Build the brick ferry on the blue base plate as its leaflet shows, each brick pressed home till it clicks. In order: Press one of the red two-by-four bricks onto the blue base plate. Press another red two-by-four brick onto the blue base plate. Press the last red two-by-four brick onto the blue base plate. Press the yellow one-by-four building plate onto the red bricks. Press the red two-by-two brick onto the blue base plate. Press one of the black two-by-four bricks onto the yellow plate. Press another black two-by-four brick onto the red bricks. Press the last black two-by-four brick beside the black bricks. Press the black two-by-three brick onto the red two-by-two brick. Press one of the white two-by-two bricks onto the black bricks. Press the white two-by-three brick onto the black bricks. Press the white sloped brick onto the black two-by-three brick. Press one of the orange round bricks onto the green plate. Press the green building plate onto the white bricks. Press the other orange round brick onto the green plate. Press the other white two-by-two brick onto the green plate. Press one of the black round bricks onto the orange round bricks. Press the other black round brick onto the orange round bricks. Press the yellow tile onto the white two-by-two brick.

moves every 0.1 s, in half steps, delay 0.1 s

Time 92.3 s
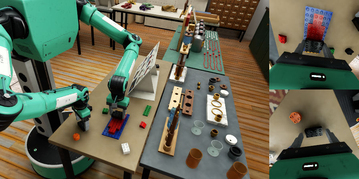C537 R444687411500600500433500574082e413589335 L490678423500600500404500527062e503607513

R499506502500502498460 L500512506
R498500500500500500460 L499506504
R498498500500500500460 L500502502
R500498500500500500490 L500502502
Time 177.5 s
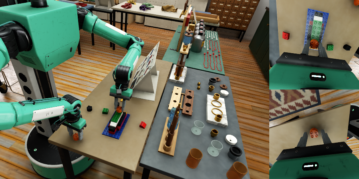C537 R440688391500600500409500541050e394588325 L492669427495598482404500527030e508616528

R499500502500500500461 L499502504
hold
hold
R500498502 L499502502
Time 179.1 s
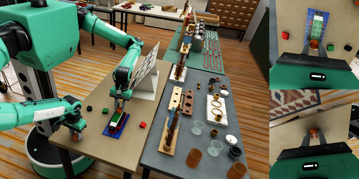C537 R440689392500600500409500542030e395589325 L492671428496598482404501527030e508617529

hold
hold
L499502502502500500515
hold
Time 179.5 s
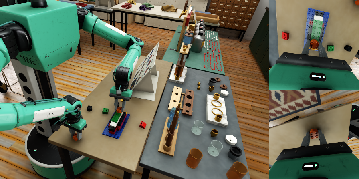C537 R440689391500600500409500542030e395589325 L492671428496598482404501527030e508617529

L499500502500500500500
hold
R499492502 L499488502
R499482502 L499472502
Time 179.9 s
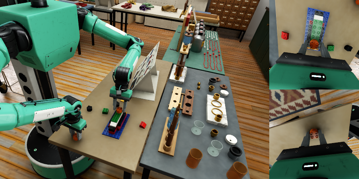C537 R440689391500600500409500542030e395589325 L492671428496598482404501527045e508617529

R513466509 L500464523502498500505
R538454521500496500500 L499474562502494501500
R563450536498494500500 L500490595504490501500
R575452543498494500500 L500504612504488501500
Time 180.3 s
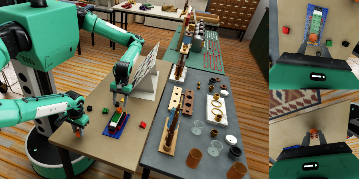C537 R445682394500600500408500540030e397586325 L492666436496599483403500524050e509614533

R579456544500496500500e580476531 L499510610504488501500e496492596
R579458544500494500500 L497514608506490500500
R582458545500494500500 L497514610506490500500
R582458545500494498500 L498514612506488500500
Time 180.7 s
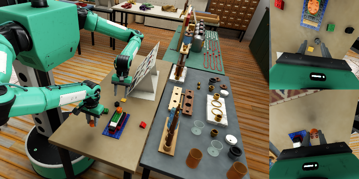C537 R462673403499600499407500537030e413581332 L491668458497599487401499516050e508613554

R580458546500494498500 L499512610506488500500
R579460544500494500500 L499512608506490500500
R576464540e561486546 L499514608504490501500
R572470539502496500500e557486545 L499514608504488501500e457476598
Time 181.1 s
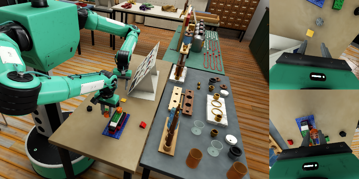C537 R479664412499600499405499533030e427578341 L491671481498599490400499508050e502611575

R555486531500496498500 L497514608506488500500
R534506520500496498500 L497512608506488500500
R515518509 L497514608506488500500
L499512608506488499500
